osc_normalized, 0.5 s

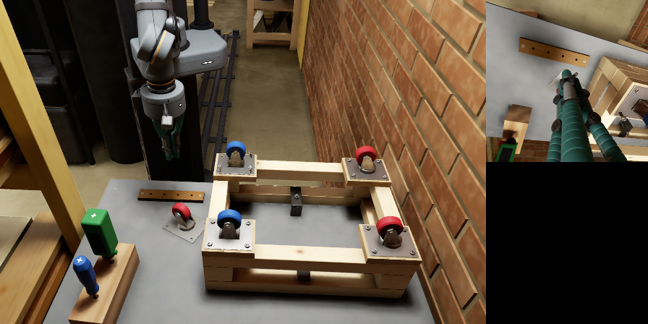R 474 -118 161, 0 1 -100, -52 85 1, 7. Base. Camera 1233 -269 775, -69 33 -65, 42 91 1

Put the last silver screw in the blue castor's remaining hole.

[0.083, 0.022, 0.188, 0.207, -0.152, 0.448, 0.89, 0.000, 0.000, 0.000]
